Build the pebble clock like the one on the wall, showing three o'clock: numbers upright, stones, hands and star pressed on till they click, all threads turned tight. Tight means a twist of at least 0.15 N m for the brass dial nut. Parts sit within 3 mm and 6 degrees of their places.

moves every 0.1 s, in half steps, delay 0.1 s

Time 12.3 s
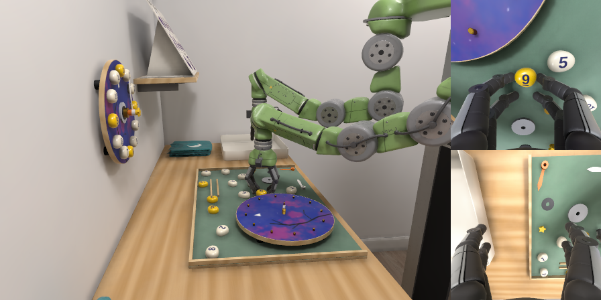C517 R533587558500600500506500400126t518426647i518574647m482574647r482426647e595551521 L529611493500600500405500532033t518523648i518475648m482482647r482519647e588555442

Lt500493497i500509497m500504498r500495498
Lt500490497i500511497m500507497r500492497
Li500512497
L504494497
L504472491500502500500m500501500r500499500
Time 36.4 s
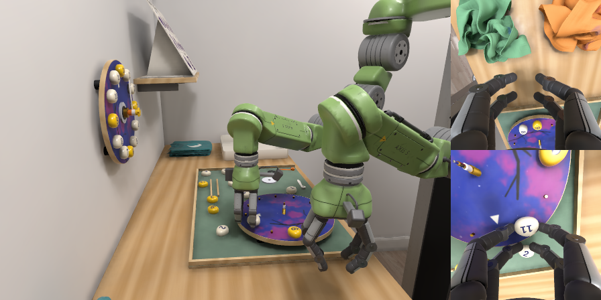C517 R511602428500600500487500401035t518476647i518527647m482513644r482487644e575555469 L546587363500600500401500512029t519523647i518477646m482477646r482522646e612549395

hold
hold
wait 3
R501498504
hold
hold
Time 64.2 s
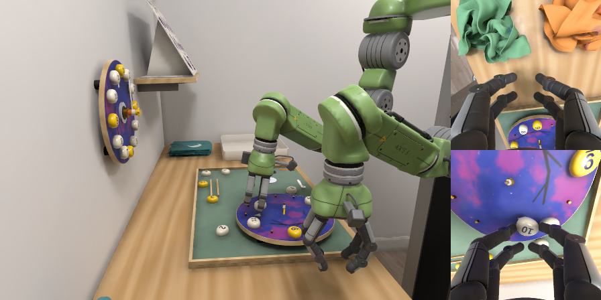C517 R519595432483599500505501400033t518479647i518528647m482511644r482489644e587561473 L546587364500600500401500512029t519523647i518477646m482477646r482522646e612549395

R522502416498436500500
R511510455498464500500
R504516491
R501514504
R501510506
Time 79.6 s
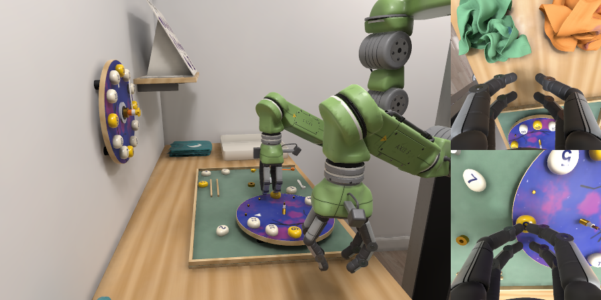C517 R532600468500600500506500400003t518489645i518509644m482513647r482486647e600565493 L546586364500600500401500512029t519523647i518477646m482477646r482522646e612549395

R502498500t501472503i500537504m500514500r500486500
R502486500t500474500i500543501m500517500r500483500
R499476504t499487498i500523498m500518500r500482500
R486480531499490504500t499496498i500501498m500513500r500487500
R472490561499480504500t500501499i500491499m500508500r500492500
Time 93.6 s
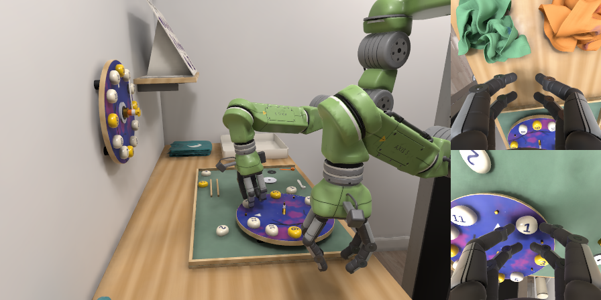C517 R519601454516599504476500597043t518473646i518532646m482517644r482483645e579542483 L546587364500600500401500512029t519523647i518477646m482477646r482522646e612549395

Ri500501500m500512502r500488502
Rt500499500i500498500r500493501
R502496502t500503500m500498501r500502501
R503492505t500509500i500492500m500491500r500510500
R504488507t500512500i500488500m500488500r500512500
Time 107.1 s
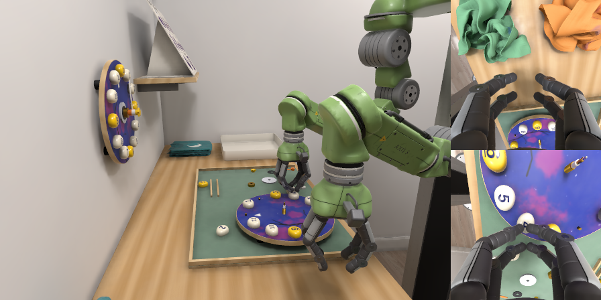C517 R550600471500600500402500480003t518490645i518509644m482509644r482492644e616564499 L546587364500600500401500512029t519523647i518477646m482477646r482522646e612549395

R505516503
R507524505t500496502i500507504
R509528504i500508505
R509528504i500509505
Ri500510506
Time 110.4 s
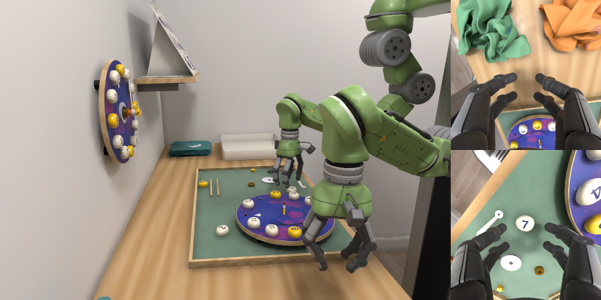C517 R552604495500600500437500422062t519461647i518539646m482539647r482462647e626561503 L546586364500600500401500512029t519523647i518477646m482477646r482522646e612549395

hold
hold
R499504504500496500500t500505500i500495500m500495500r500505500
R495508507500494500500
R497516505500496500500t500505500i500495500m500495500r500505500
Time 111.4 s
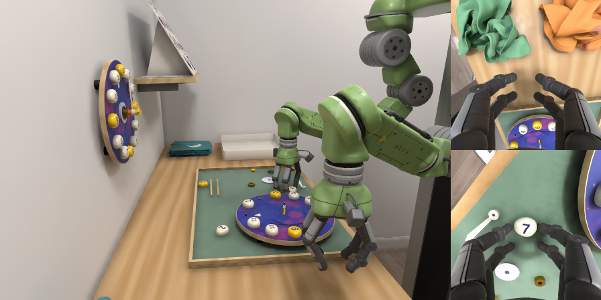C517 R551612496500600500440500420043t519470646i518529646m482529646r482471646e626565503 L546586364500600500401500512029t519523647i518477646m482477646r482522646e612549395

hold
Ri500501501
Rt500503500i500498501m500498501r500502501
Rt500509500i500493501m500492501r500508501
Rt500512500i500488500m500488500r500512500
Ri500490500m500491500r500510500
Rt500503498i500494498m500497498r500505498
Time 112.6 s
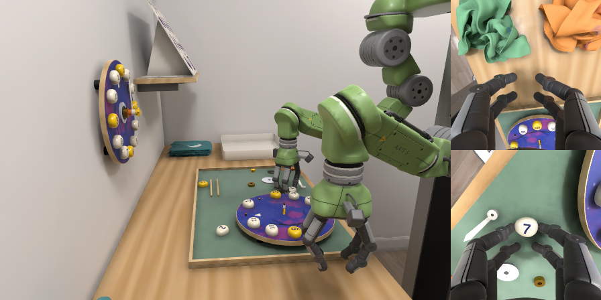C517 R551612496500600500440500420034t519476646i518527646m482516644r482483644e626565503 L546587364500600500401500512029t519523647i518477646m482477646r482522646e612549395

hold
R503476493500486500500
R502454481500470500500
R502452461500442500500
R502462442500418500500
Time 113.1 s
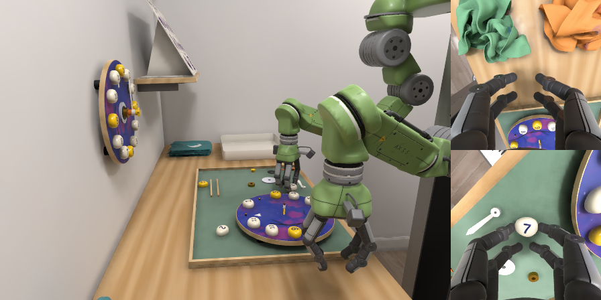C517 R551607494500600500449500414034t519477647i518526647m482513644r482486644e626563503 L546587364500600500401500512029t519523647i518477646m482477646r482522646e612549395

R505470434500408500500
R507476433500404500500
R511482434500404500500
R513486436498406500500
R515486436498404500500
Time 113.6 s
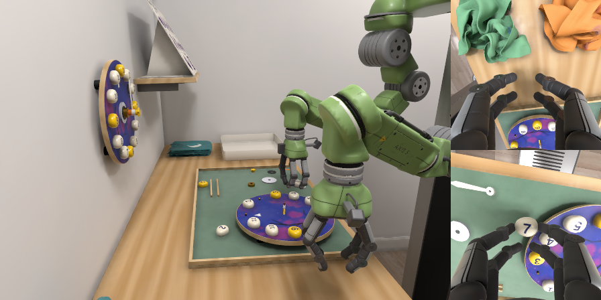C517 R553599475500600501540501408034t519477647i518526647m482513644r482487644e622555501 L546587364500600500401500512029t519523647i518477646m482477646r482522646e612549395

R518486437498404500500
R520488439500404500500
R521492443500406500500e489494488
R521492445498404498500e489502488
R522492449498404498500e489500488
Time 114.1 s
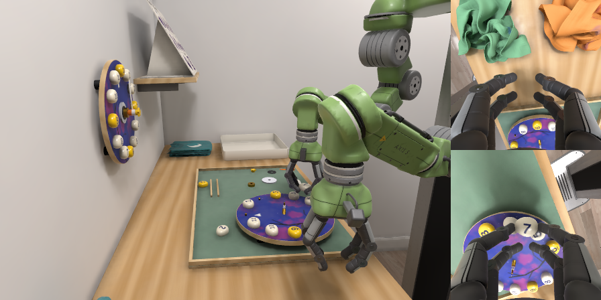C517 R557596459500600501595500468034t519477647i518526647m482513644r482487644e620552499 L546587364500600500401500512029t519523647i518477646m482477646r482522646e612549395

R523492450498404500500e491500486
R521494453498406500500e491498486
R521494455500404500500e491498486
R520496457500404500500e491496486
R518498460498404500500e493498485
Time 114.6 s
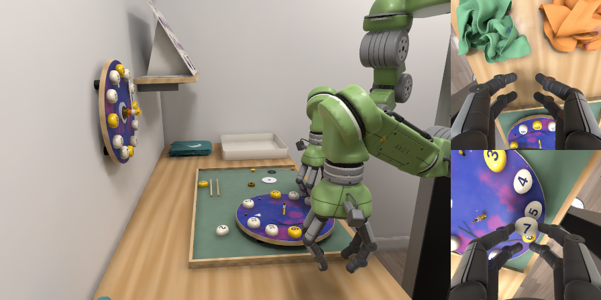C517 R563595445500600501583500555034t519477647i518526647m482513644r482487644e617551495 L546587364500600500401500512029t519523647i518477646m482477646r482522646e612549395

R516498460498404500500e492498483
R515500462500404500500e490500482
R511502465500408500500e490496482
R508506470498420500500
R505510476498436498500
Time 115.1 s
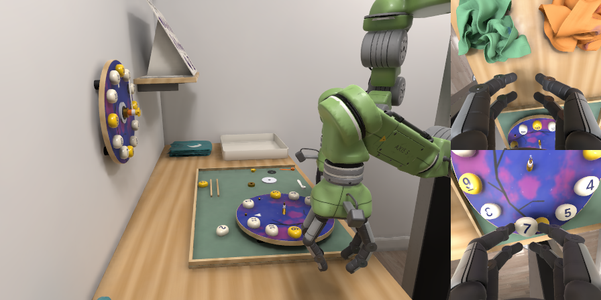C517 R566595434500600501508499600034t519476647i518526647m482513644r482487644e615550491 L546587364500600500401500512029t519523647i518477646m482477646r482522646e612549395

R504516489498464500500
R502516498498488500500
R502514502
R500508502
R500504502
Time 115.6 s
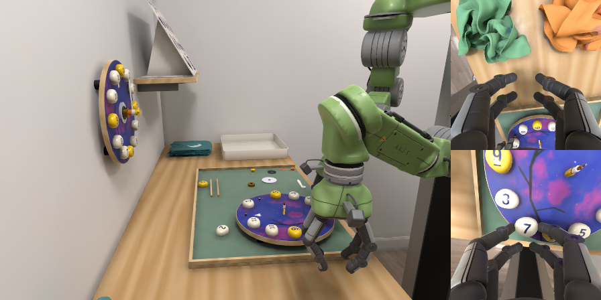C517 R567599430500600500477500597034t519476647i518526647m482513644r482487644e615551489 L546587364500600500401500512029t519523647i518477646m482477646r482522646e612549395

hold
hold
hold
R504506501
R504514501
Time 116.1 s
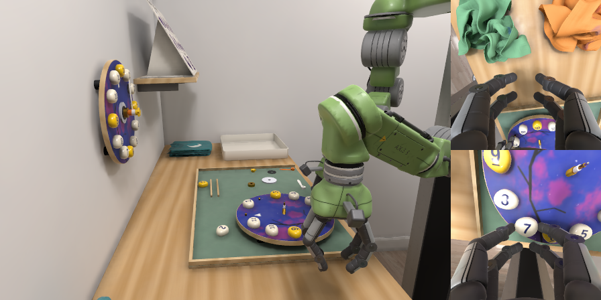C517 R567600430500600500477500597034t519476647i518526647m482513644r482487644e615551489 L546587364500600500401500512029t519523647i518477646m482477646r482522646e612549395

R502514502
R502512502
R502508502
hold
hold
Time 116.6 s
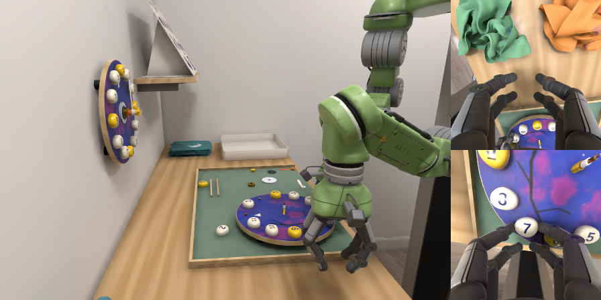C517 R567603430500600500477500597034t519476647i518526647m482513644r482487644e615553490 L546587364500600500401500512029t519523647i518477646m482477646r482522646e612549395

hold
R500502502t500504499i500494499
Rt500501500i500499500
Rt500499500i500501500m500501500r500499500
R500498502t500498500i500502500m500502500r500498500
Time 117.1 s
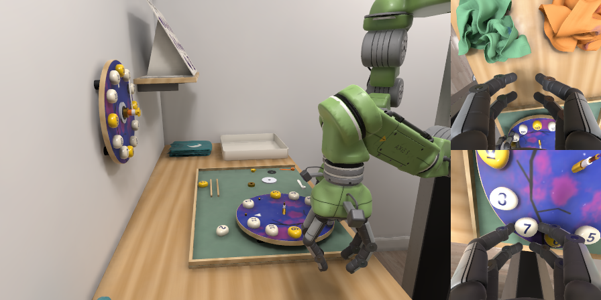C517 R567604430500600500477500597035t519476647i518527647m482513644r482487644e615553490 L546587364500600500401500512029t519523647i518477646m482477646r482522646e612549395

R500490502t500498500i500502500m500503500r500497500
R502484502t500497499i500503499m500504500r500496500
R502488502t500495499i500505499m500512501r500489501
R502494502t500497500i500502500m500513502r500488503
Ri500499500r500490502
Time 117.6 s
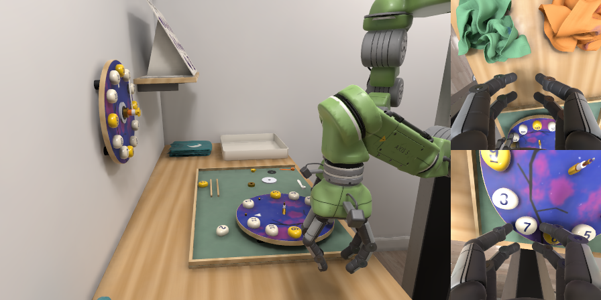C517 R567601430500600500477500597045t519471646i518532646m482521645r482479644e615552490 L546587364500600500401500512029t519523647i518477646m482477646r482522646e612549395

Rm500506501
Rt500503500i500498500m500498501r500502501
R503494504t500508500i500493500m500491500r500509501
R503488505t500513500i500488500m500488500r500511500
Rt500513500i500488500m500488500r500512500
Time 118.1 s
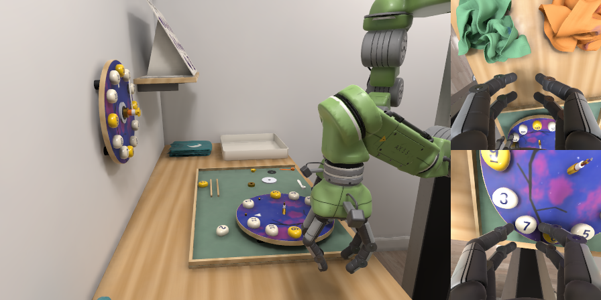C517 R568600431500600500477500597031t519478647i518525647m482521647r482479647e615552490 L546587364500600500401500512029t519523647i518477646m482477646r482522646e612549395

Rt500506500i500489500m500495500r500506500
Rt500504500i500495500m500496500r500504500
Rt500502499i500499499m500498499r500502499
R502498502t500508497i500492496m500490496r500510496
Rt500501500i500498500m500499500r500501500
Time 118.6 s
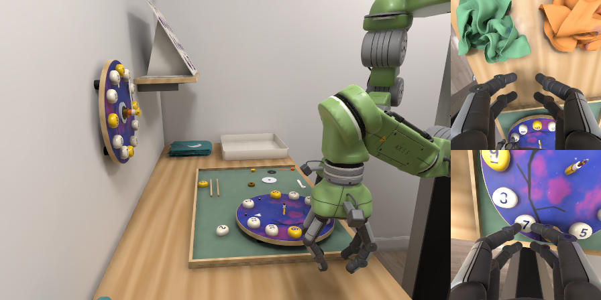C517 R568600431500600500477500597013t519486646i518516646m482514646r482486646e615552490 L546587364500600500401500512029t519523647i518477646m482477646r482522646e612549395

R502502502
R502506502
R502506502
R500508502t500497501
R501510504502494500500
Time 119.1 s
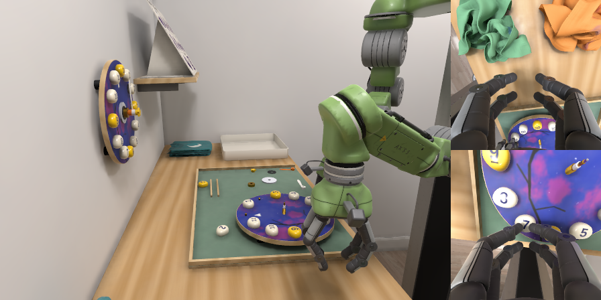C517 R568600431500600499477501597008t519489646i518513646m482513646r482487646e615552490 L546586364500600500401500512029t519523647i518477646m482477646r482522646e612549395

R501508504502490500500i500501502
Rt499496501i500502502
R501508504500496498500t499496502
hold
R502510502i500503502
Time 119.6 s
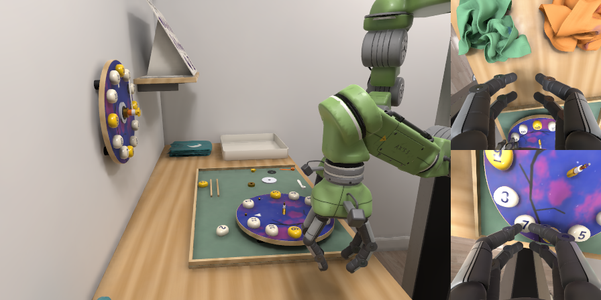C517 R567600431499600499472500596008t518487646i518512646m482513646r482487646e615551490 L546586364500600500401500512029t519523647i518477646m482477646r482522646e612549395

Ri500504502
Rt500496501
R502510502502502498500
R502510502502508498500i500504502
R502508500502512498500
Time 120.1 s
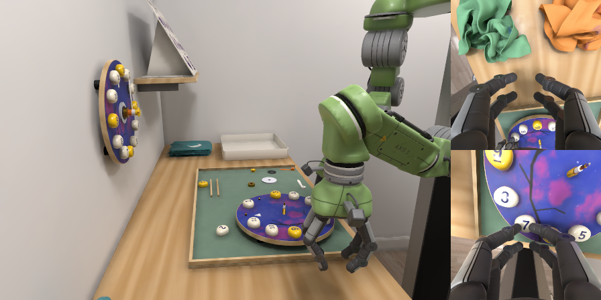C517 R567600431499600500475500597012t518485647i518513646m482513646r482487646e615552490 L546586364500600500401500512029t519523647i518477646m482477646r482522646e612549395

hold
Rt501500500i500504502
Rt501501500
hold
Rt500502500
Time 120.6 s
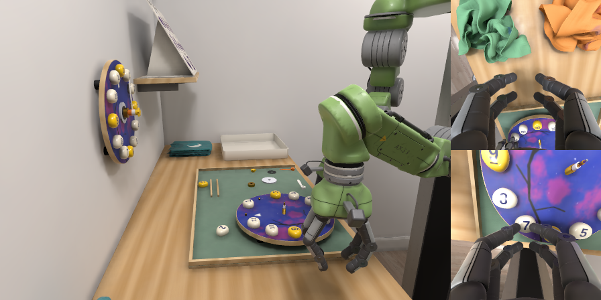C517 R567600431500600500478500597013t519485647i518514646m482513646r482487646e615552490 L546587364500600500401500512029t519523647i518477646m482477646r482522646e612549395

R503508504i500503503
R503508504500502500500t500502500
R502508502500510500500
R504510501500514498500
R504510501500510498500t500502499i500504502
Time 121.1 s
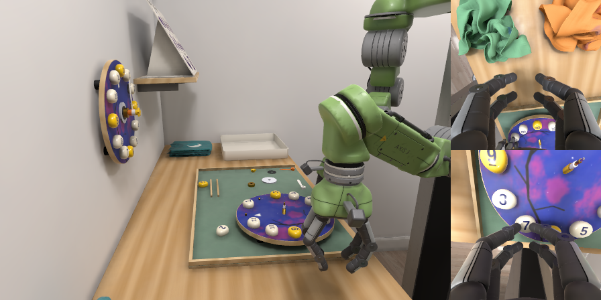C517 R567600431499600500482500598012t519486647i518513647m482513646r482487646e615552490 L546586364500600500401500512029t519523647i518477646m482477646r482522646e612549395

Rt500502499
Rt500502499
Ri500503501
hold
hold
R505514505
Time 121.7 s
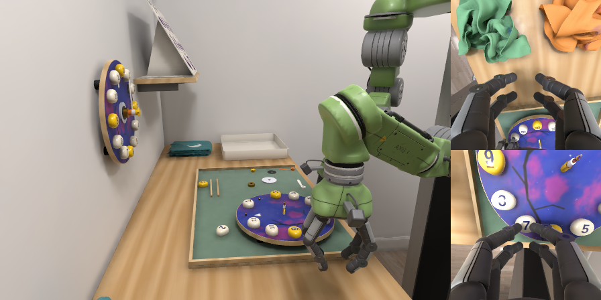C517 R567600430499600500485500599011t519487647i518514647m482513646r482487646e615552490 L546587364500600500401500512029t519523647i518477646m482477646r482522646e612549395

R506520507
R508526509
R508526509i500503502
Rt500503499
R507526507t500504499
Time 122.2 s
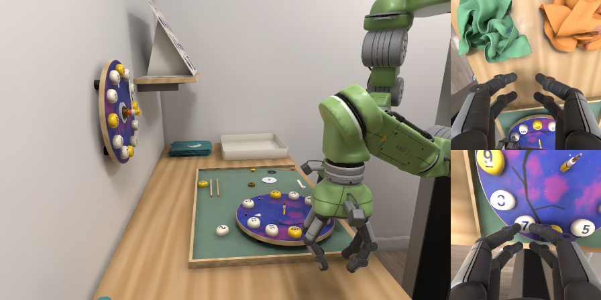C517 R567600431497600499485501599012t519485647i518513645m482513646r482487646e616553490 L546586364500600500401500512029t519523647i518477646m482477646r482522646e612549395

Ri500504504
Ri500504504
Ri500505504
Rt500505499
Ri500505505
R505518505t500498499i500513505m500507500r500493500
R503504504t500491499i500520504m500512500r500488500
R502492502t500483499i500530503m500517500r500483500
R502482502t500481500i500534501m500517500r500483500
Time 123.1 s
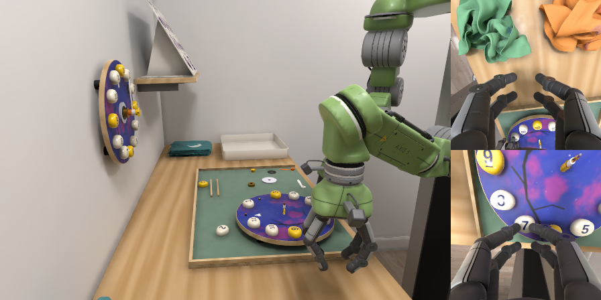C517 R568600431498600500485500599016t519483646i518515646m482518646r482482646e615553490 L546587364500600500401500512029t519523647i518477646m482477646r482522646e612549395

R487474498500514498500t500488500i500511498
R464480495499540496500i500499498
R439484490499564494500i500493499r500497500
R420490490499578494500
R410492490499586494500
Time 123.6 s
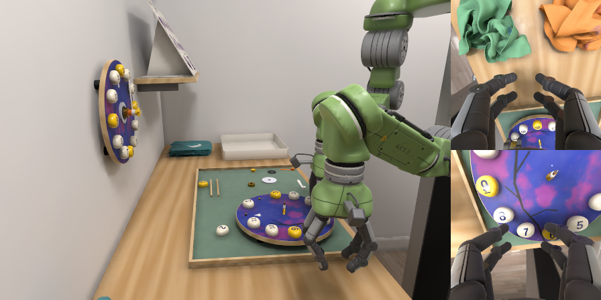C517 R560596429502600499513500599057t519465646i518538647m482535647r482465647e609550485 L546586364500600500401500512029t519523647i518477646m482477646r482522646e612549395

R406494491497588495500
R405494493495588497500
R405496493496590499500
R403498495494590499500
R402500498494590499500
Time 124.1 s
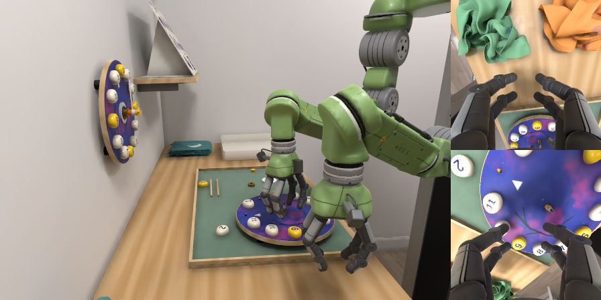C517 R534594426505600494582499557055t519465646i518536647m482535647r482464647e590550476 L546587363500600500401500512029t519523647i518477646m482477646r482522646e612549395

R402502500494590501500
R402506502493590504500
R405512503493588506500
R407518505493586506500
R422526506493574506500
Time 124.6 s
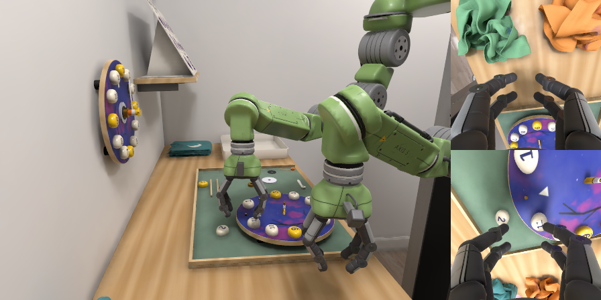C517 R506596426498599487597499475055t519465646i518536647m482535647r482464647e573548472 L546587363500600500401500512029t519523647i518477646m482477646r482522646e612549395

R446536505495552505500
R470534504497530505500
R490522502
R500512502498502502500
R504504501
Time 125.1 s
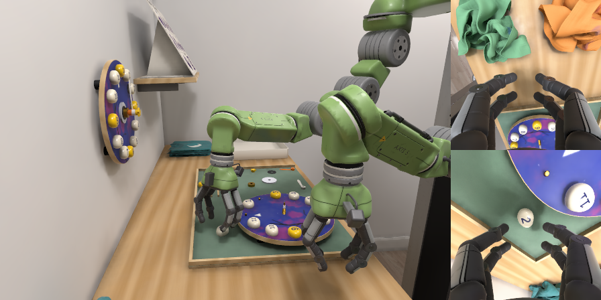C517 R492604427490599487578500437055t519465646i518536647m482535647r482464647e567546471 L546587363500600500401500512029t519523647i518477646m482477646r482522646e612549395

hold
hold
R504522501500498500500t500502500i500497499m500497500r500503500
R507542503500496500500t500508500i500491499m500492500r500508500
R507536503t500512500i500488500m500488500r500512500
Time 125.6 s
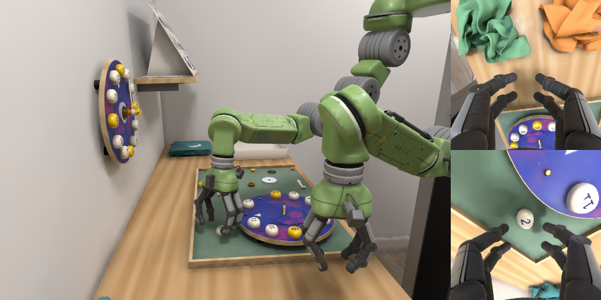C517 R492606426490599487578500438055t519465646i518536647m482535647r482465647e567546471 L546587364500600500401500512029t519523647i518477646m482477646r482522646e612549395

R502516502t500512500i500488500m500488500r500512500
Rt500512500i500488500m500488500r500512500
Rt500511500i500488500m500488500r500512500
Rt500505500i500487500m500495500r500505500
Rt500498500i500499499m500495500r500505500
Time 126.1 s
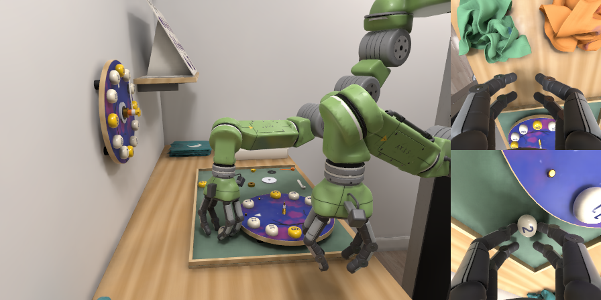C517 R493610426490599486579499439028t519481647i518526647m482518647r482482647e567547471 L546586363500600500401500512029t519523647i518477646m482477646r482522646e612549395

R501504504500498502500t500504498i500492497m500496498r500504498
Rt500509497i500488496m500492497r500508497
hold
R501502504
R501498506500502502500
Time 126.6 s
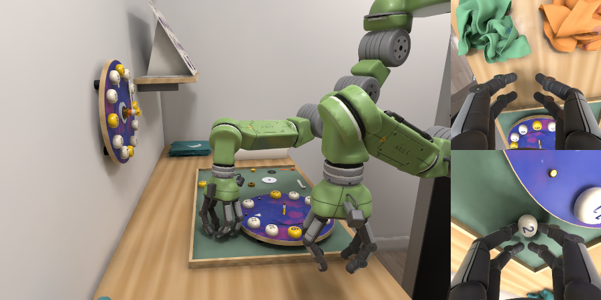C517 R493611426490599486579500439027t519482647i518526647m482509644r482491644e567547471 L546587363500600500401500512029t519523647i518477646m482477646r482522646e612549395

R504476511500512502500
R510450518500528500500
R521444532500556500500
R530456549500584500500
R536466558500598500500
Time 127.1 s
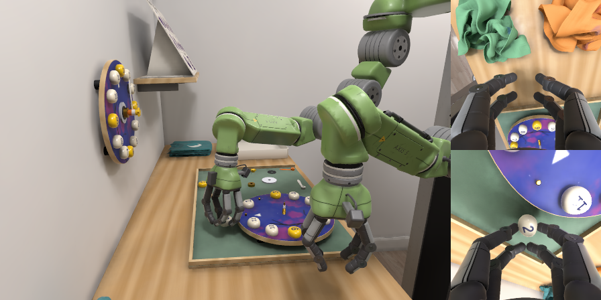C517 R495603430487599489563500422027t519482647i518525647m482508644r482492644e571550474 L546587363500600500401500512029t519523647i518477646m482477646r482522646e612549395

R537474560500600500500
R539482559500598498500
R541486559502600498500
R543488559502600498500
R547490558502600500500
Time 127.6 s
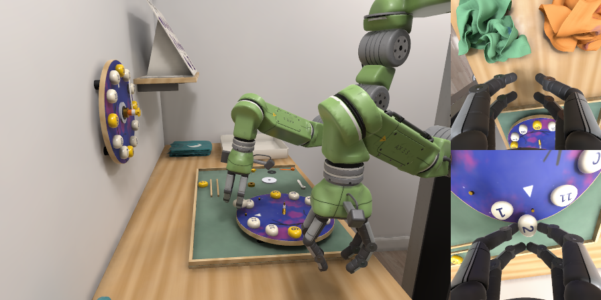C517 R505597446483599504476500403027t519482647i518525647m482508644r482492644e580558479 L546587364500600500401500512029t519523647i518477646m482477646r482522646e612549395

R548492557502600500500
R550494557500602498500
R550496553500600498500
R549498551500598500500
R544500544502586500500
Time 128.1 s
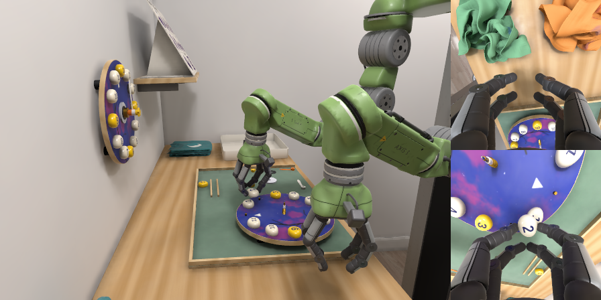C517 R518595462493599515407500462027t519482647i518525647m482508644r482492644e587560484 L546587364500600500401500512029t519523647i518477646m482477646r482522646e612549395

R537504533502568498500
R522510518500540498500
R507516507
R500516502
R500510500
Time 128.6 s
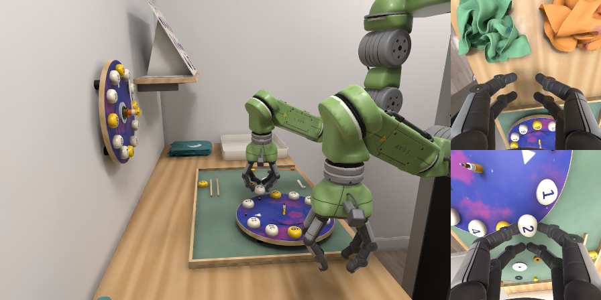C517 R526597469502599516401500513027t519482647i518525647m482508644r482492644e592557488 L546586364500600500401500512029t519523647i518477646m482477646r482522646e612549395

R502502502
R504500501
hold
hold
R500506502500498500500
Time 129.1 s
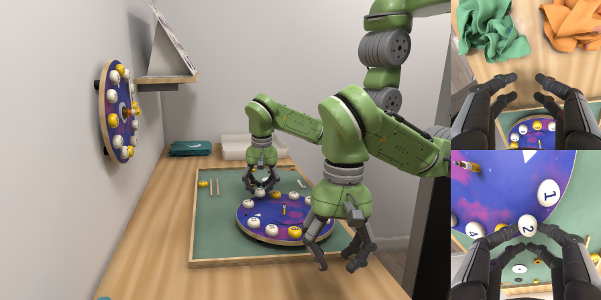C517 R526599469502599517401500512027t519482647i518525647m482508644r482492644e592559488 L546586364500600500401500512029t519523647i518477646m482477646r482522646e612549395

R500514502500496500500
R502516500
R502514502e502506502
Re500500502
hold
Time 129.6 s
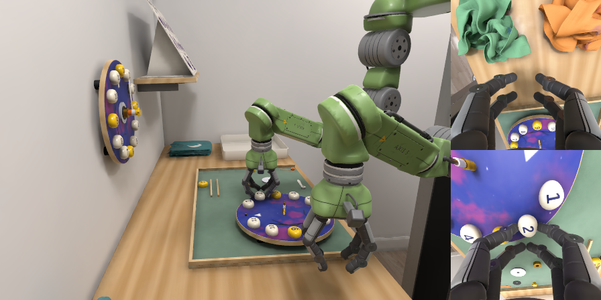C517 R525602469502599517401500511027t519482647i518525647m482508644r482492644e592561488 L546587364500600500401500512029t519523647i518477646m482477646r482522646e612549395

hold
R502502502t500504499i500494499
R502504502t500499500i500499500
Ri500501500m500501500r500499500
R502498502t500498500i500502500m500502500r500498500
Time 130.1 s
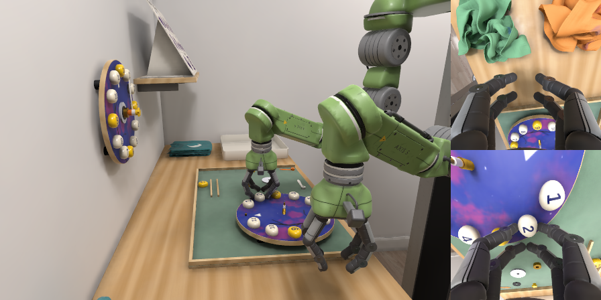C517 R525603469502599517401500511029t519481647i518526647m482508644r482492644e593561488 L546587364500600500401500512029t519523647i518477646m482477646r482522646e612549395

R502490502t500498500i500502500m500503500r500497500
R502482502t500497500i500502500m500504500r500496500
R502486502t500493500i500506500m500514502r500487502
Ri500504499m500514502r500486502
Ri500501499m500512502r500488502
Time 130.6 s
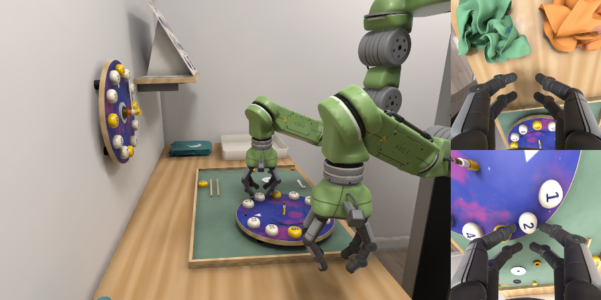C517 R526601469502599517401500511041t519474647i518532647m482519645r482481645e592559488 L546587364500600500401500512029t519523647i518477646m482477646r482522646e612549395

Ri500497499m500507501r500493501
R500498500t500504500i500497500m500498501r500502501
R498492500t500510499i500492500m500491500r500509500
R494488501t500513499i500488500m500489500r500511500
R496490501t500506500i500488500m500495500r500505500
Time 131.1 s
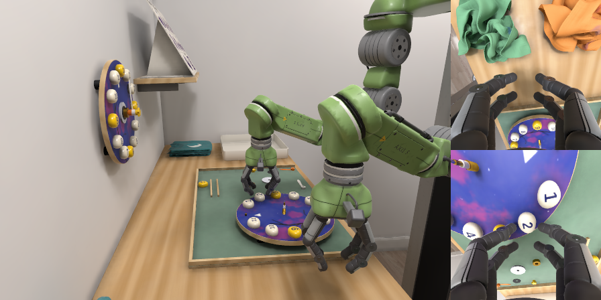C517 R525599469502599517401500511026t519482646i518524647m482518646r482482646e592558488 L546587364500600500401500512029t519523647i518477646m482477646r482522646e612549395

R500496502t500504500i500489500m500496500r500504500
Rt500503499i500496498m500494498r500506498
R502500502t500513495i500485493m500481492r500519492
R502506502t500501500i500498500m500498500r500502500
R504516501t500508497i500486496m500489496r500511496
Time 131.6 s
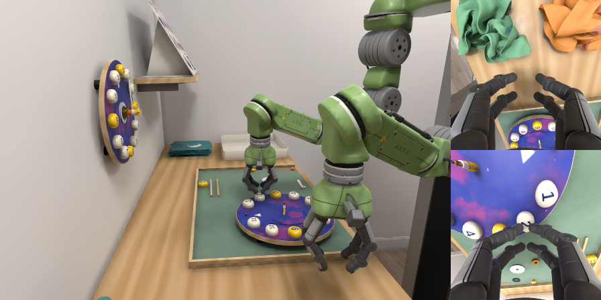C517 R524599469502599517401500511001t519492644i518509643m482506643r482494643e591558488 L546587364500600500401500512029t519523647i518477646m482477646r482522646e612549395

R507524503t500494503i500505504m500507503r500493503
R509530504t500493504i500506504
R509530504t500492504i500507504
R509530504t500490505i500508505
Rt500489505i500508505
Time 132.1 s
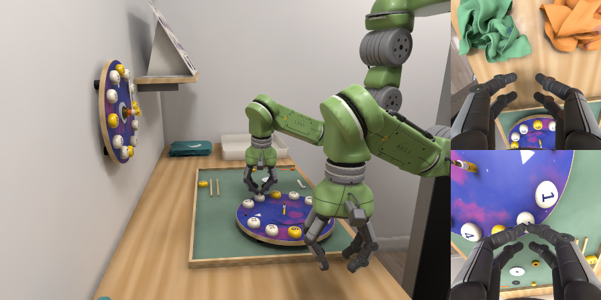C517 R525600469500599515401498511001t518492644i518509644m482513646r482487646e592560488 L546586364500600500401500512029t519523647i518477646m482477646r482522646e612549395

R507528505t500488505i500509505
Rt500487506i500511506
Rt500486506i500512506
Rt500485506i500513506
R509528504t500483506i500515506
R509526502t500479506i500519506m500503500r500497500
R505512503t500471506i500527506m500509500r500491500
